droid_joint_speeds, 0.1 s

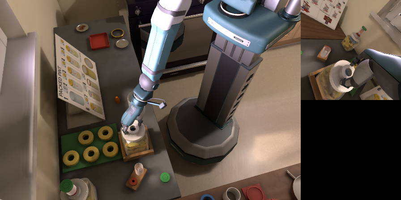R joints 0 61 100 -18 0, 638 19 952, 0 0 -100, 100 1 0, 34, tips 18 13 125, 14 79 125, 6 44 69. Torso joints 870. Base. Camera 869 432 1828, -36 -44 -82, -76 65 -2

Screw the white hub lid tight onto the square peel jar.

[0.00, 0.00, 0.00, 0.00, 0.00, 0.67, -0.088, 0.029, 0.000, 0.086, -0.031, 0.000, 0.000, 0.000, 0.000, 0.000, 0.000, 0.000, 0.00]
